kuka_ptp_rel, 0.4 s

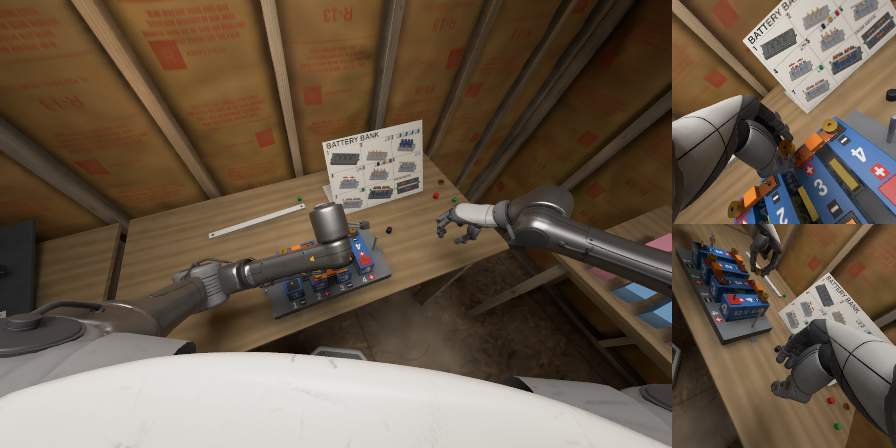R joints 24 77 -46 126 70 -41 -5, 505 -302 193, 1 0 -100, 55 83 1, 29, tips 15 28 134, 26 73 135, 7 73 135, -11 44 71. L joints 28 21 -60 118 -3 -107 82, 515 59 159, 0 0 -100, -96 -27 0, 18, tips 16 -33 133, 26 -67 135, 7 -68 135, -11 -47 60. Torso joints 924. Base. Head 5 55. Camera 127 3 761, 57 6 -82, 9 -100 0

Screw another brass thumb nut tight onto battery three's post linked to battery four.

R: PTP_REL {A1 -0.04, A2 0.08, A3 0.01, A4 -0.10, A5 0.22, A6 0.14, A7 -0.22}
R: GRIP(28.5)
L: PTP_REL {A1 -0.55, A2 -0.24, A3 -0.63, A4 -1.38, A5 -0.73, A6 1.39, A7 0.38}
L: GRIP(2.7)
